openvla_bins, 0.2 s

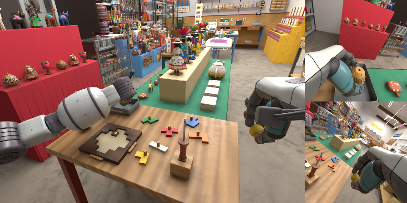R 230 58 352, 12 67 73, 18 -74 65, 19, tips 20 38 153, 33 76 154, 9 77 154. L -167 -15 907, 25 30 92, 95 10 -29, 50, tips 22 -20 153, 34 -90 155, 9 -91 154. Base. Camera 470, -4 -89 -46

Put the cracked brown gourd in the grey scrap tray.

128 128 128 128 128 128 7 128 128 128 128 128 128 128 128 128 128 137 132 128 128 128 75 128 128 128 128 128 128 128 128 128 128 128 128
